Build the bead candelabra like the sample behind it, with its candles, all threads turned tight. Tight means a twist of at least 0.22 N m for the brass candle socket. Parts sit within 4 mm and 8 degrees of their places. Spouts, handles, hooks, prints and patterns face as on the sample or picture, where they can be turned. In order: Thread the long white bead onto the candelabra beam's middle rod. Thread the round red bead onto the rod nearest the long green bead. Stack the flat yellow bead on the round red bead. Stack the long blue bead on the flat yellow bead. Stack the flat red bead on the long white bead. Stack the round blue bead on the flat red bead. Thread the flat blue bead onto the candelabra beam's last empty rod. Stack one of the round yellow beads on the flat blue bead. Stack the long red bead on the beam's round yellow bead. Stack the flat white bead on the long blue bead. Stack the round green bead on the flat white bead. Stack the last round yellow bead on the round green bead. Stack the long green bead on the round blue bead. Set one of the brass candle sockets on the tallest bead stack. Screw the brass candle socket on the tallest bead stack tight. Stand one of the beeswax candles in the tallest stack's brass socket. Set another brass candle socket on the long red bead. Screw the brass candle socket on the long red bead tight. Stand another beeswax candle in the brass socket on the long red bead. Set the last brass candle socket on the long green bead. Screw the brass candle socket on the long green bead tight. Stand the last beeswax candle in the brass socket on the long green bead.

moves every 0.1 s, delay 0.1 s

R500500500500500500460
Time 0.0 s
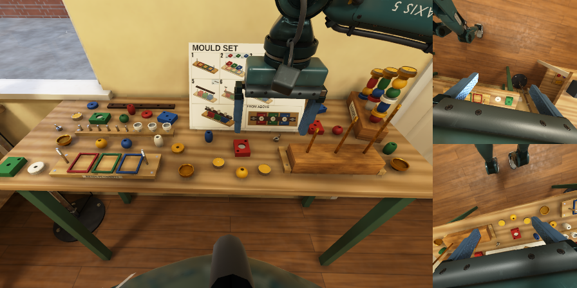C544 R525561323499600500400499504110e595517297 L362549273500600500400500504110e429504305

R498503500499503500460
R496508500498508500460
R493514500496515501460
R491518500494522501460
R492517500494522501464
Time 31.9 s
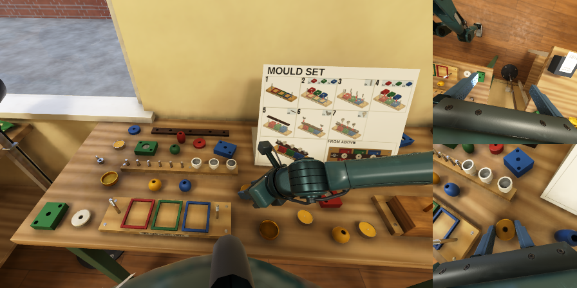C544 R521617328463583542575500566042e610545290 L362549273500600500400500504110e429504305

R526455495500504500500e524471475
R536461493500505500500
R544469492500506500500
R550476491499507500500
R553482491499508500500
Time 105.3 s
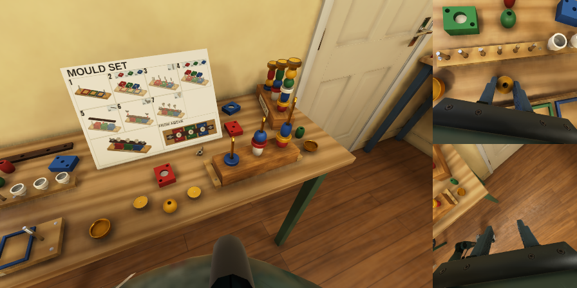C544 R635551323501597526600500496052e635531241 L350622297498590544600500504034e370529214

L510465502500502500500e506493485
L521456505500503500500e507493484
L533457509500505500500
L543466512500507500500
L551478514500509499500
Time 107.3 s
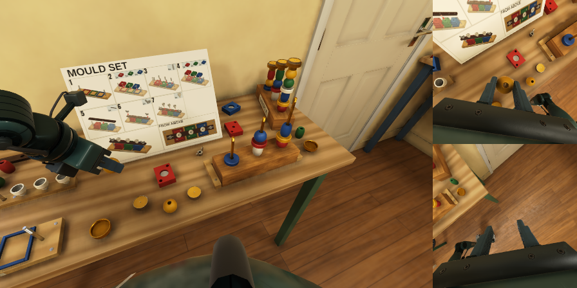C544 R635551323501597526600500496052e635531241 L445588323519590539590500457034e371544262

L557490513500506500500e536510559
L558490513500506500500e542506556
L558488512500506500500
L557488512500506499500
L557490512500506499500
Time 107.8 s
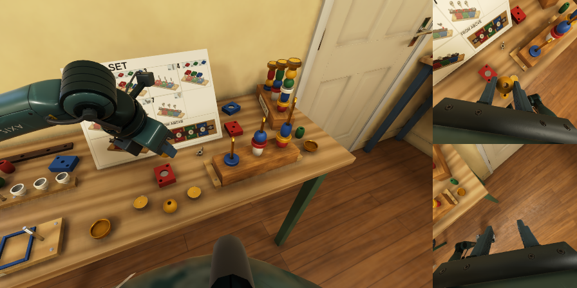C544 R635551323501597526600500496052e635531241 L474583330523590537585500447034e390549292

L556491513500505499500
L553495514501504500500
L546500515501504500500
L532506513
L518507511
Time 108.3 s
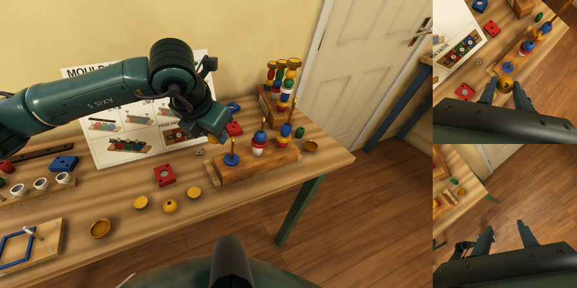C544 R635551323501597526600500496052e635531241 L502580338526590535580500440034e415548308

L507505506
hold
hold
hold
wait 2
L502500503
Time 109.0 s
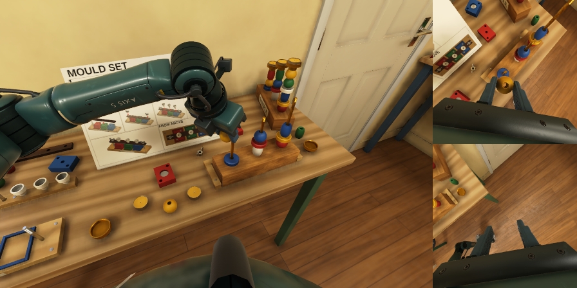C544 R635551323501597526600500496052e635531241 L507582341527590535579500439034e420549310

L504500506
L508501511
L510502513
L509504511
L505506507
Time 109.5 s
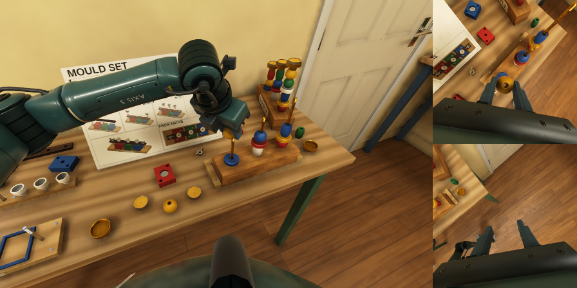C544 R635551323501597526600500496052e635531241 L509582344527590535579500439034e423549311

L502508503
L501509501
L500510500
L500511500
L499516501
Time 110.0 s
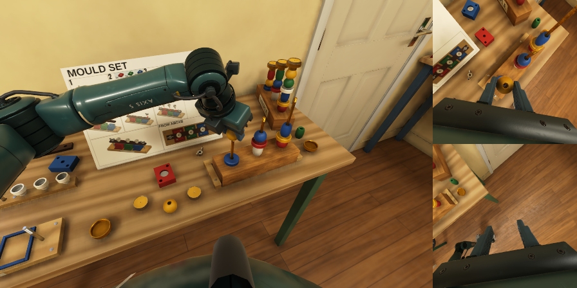C544 R635551323501597526600500496052e635531241 L511586346527590535579500439034e424551311

L500522500
L500528500
L500530500
L499526500
L499520500
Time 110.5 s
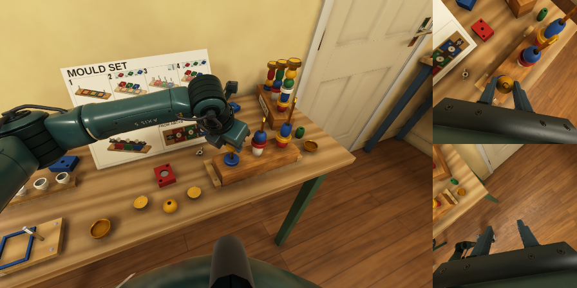C544 R635551323501597526600500496052e635531241 L511598346527590535579500439034e424557309

L500514500
L500509500
L500504500
hold
hold
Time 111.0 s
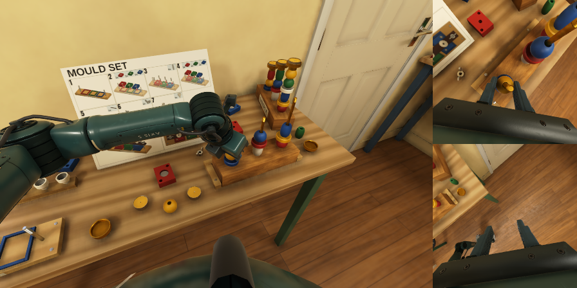C544 R635551323501597526600500496052e635531241 L511605346527590535579500439034e424560308

hold
L500500500500500500517
hold
hold
hold
hold
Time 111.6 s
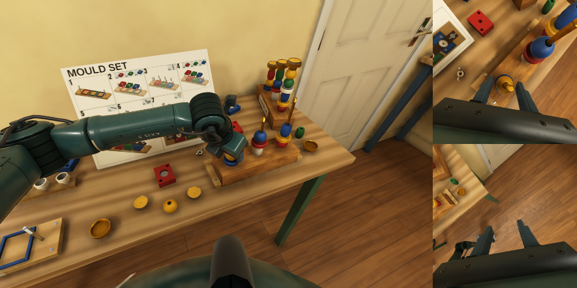C544 R635551323501597526600500496052e635531241 L511605346527590535579500439051e424560308

hold
L498496499
L496488496
L491479493
L485473491500499500500
L474472490500497500494e476484496
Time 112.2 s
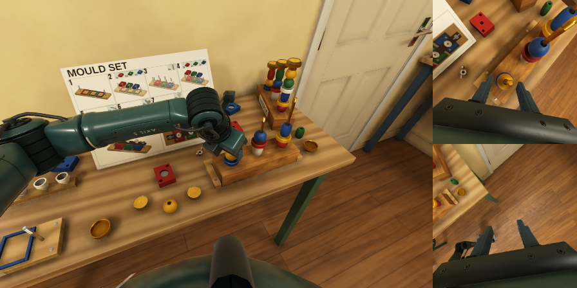C544 R635551323501597526600500496052e635531241 L509600345527590535579500439051e422558308

L462473489500495500500
L451480491500493500500
L445490494500492499500
L442499497501491499500
L442506499501491500500
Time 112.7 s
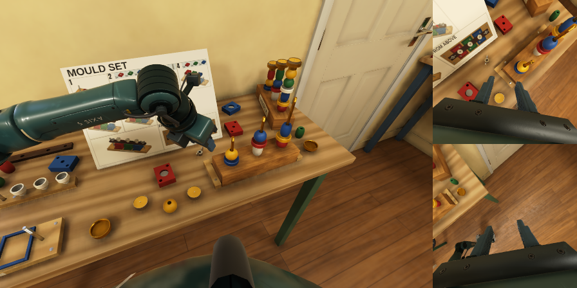C544 R635551323501597526600500496052e635531241 L489589340524589538585500447045e404552301

L442508500501491500500
L441508501501490500500
L441507502501490500500e464492459
L441507503501490500500e467487458
L441506503501490500500e472488458
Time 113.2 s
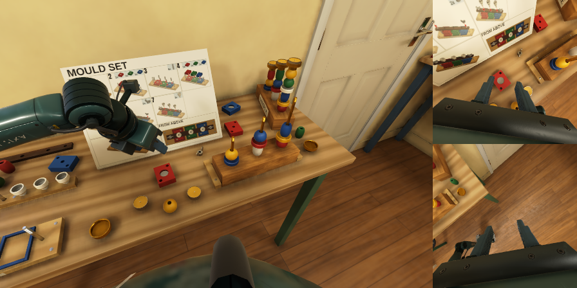C544 R635551323501597526600500496052e635531241 L458592340518588544593500462045e382551282

L441505503501490500500
L441505504502490500500
L441504504502490500500
L441504504501489500500
L441504505501489500500
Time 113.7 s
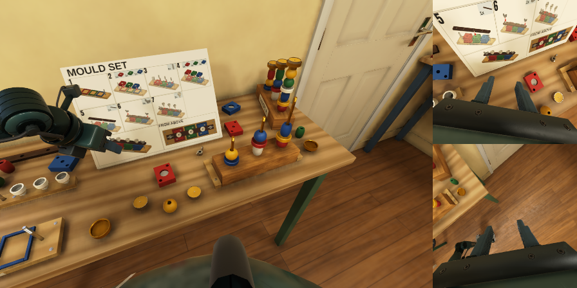C544 R635551323501597526600500496052e635531241 L428594341510587548598500479045e370545260

L441504505502490500500
L441503505502490500500
L441503504502490500500
L441503504502490500500
L441503504502489500500
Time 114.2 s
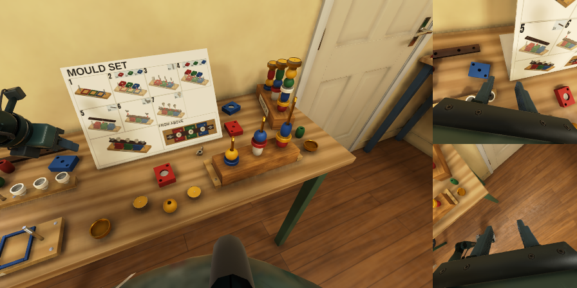C544 R635551323501597526600500496052e635531241 L397596343501586552600500498045e367539246

L441502505501489500500
L441502505501490500500
L441501505502490501500
L441503504502490501500
L442507503501490501500
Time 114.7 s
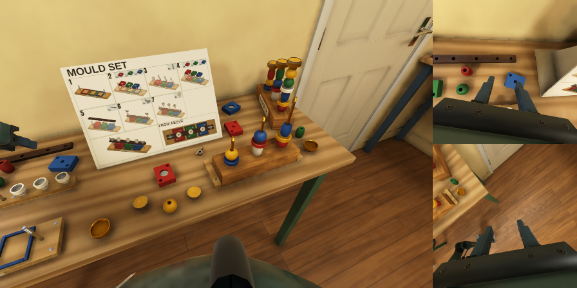C544 R635551323501597526600500496052e635531241 L366598345492584553599500516045e367537242

L447514504501491500500
L455522504501492500500
L468525502501494501500
L483522501
L494513500
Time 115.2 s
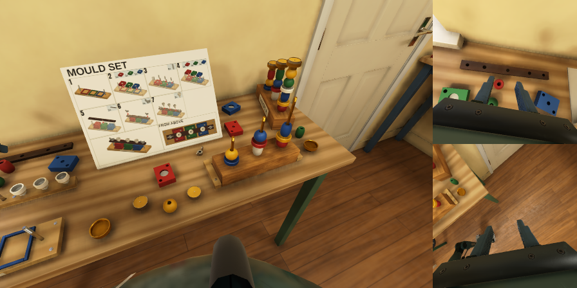C544 R635551323501597526600500496052e635531241 L341606346483583553595500530045e367540247

L500506500
hold
hold
L500500500
hold
hold
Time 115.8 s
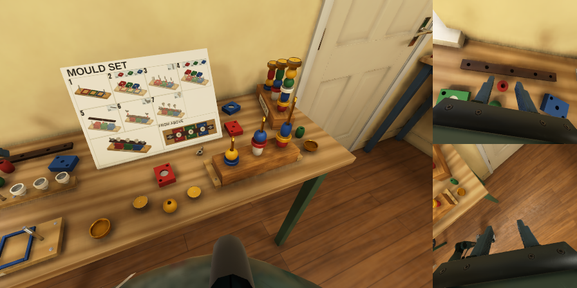C544 R635551323501597526600500496052e635531241 L340609347482583553595500531045e367541248

L500502500
L500505500
L500510500
L500513499
L500517499
L500517500
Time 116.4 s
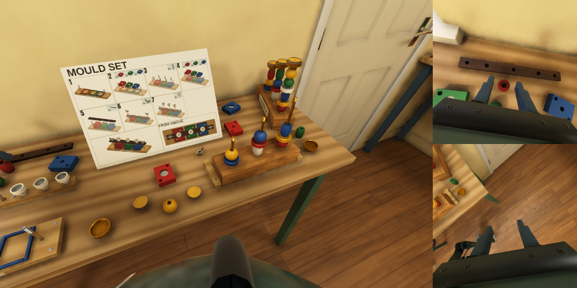C544 R635551323501597526600500496052e635531241 L340614346482583553595500531045e368542249

L500516500
L500512500
L500508500
L500505501
hold
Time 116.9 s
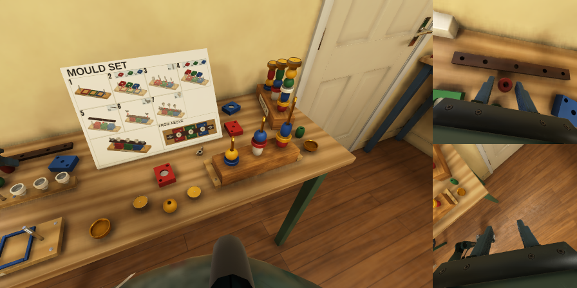C544 R635551323501597526600500496052e635531241 L340620346482583553595500531045e368545251

hold
hold
L500500499500499500479
hold
hold
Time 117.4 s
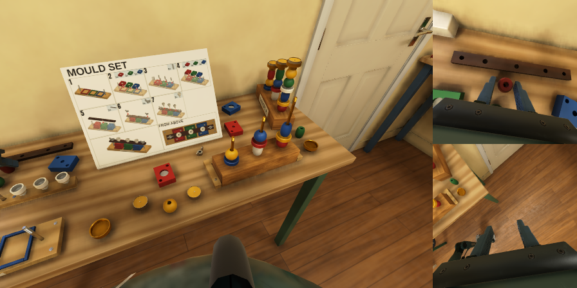C544 R635551323501597526600500496052e635531241 L340620346482583553595500532035e368545251

hold
hold
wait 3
L500491500
L502481500500501500500
L509466500500502500500
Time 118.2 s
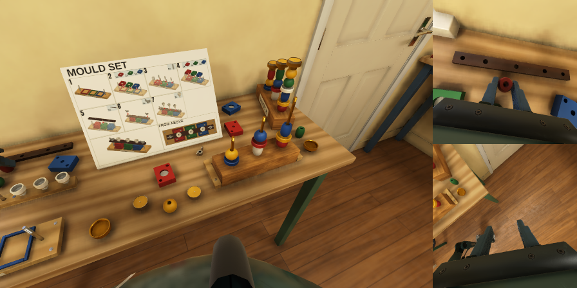C544 R635551323501597526600500496052e635531241 L340618346482583553595500532029e368544250

L519458499500503500500
L531458498500505500500
L541465498500508499500
L549475498500509499500
L553482498500509500500
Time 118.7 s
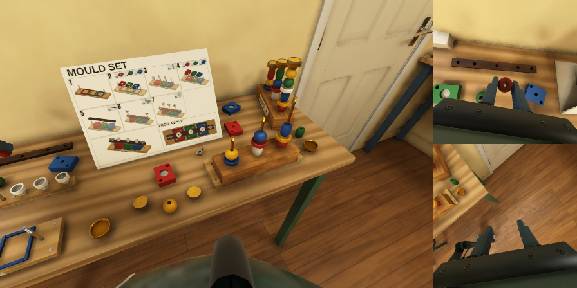C544 R635551323501597526600500496052e635531241 L354599346487583555597500523029e367538243

L557489498500510500500
L557492498500510500500
L557494497499510500500
L557494497500510499500
L557493497500510499500
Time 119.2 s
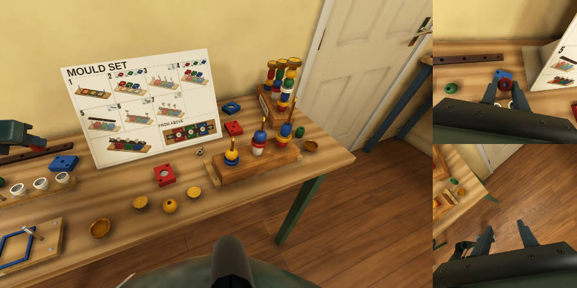C544 R635551323501597526600500496052e635531241 L383594345496583556600501506029e367536242

L557493496500510500500
L557493497500510500500
Re499500500 L556493497500509500500e503507520
L556492497500509500500
L557491496500509500500
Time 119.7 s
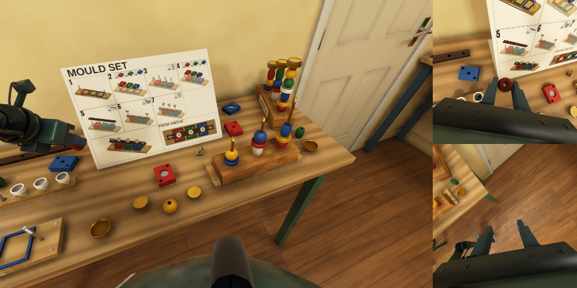C544 R635551323501597526600500496052e635532241 L413591343506583556599501489029e368541249

L557493495499510499500
L557492496499510499500e511510534
L557491496500510500500e514509537
L557491496500509500500e518508540
L556492495500509500500
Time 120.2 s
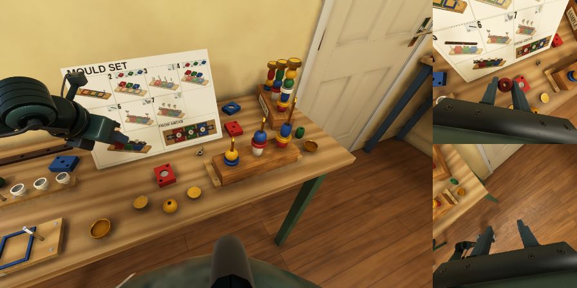C544 R635551323501597526600500496052e635532241 L442586341515583554596500472029e372545265

L556491496500510500500
L556491495500510499500
L556491495500510499500
L556491495500510500500e535501539
L556491495500510500500
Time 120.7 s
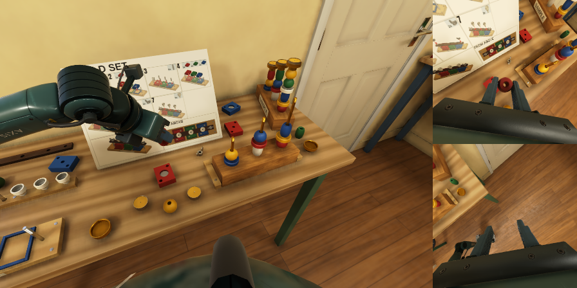C544 R635551323501597526600500496052e635532241 L471581339525583550590500456029e386550286

L557492495500510500500
L556493496500510499500
L552498500500509500500
L545503503500508500500
L531506506
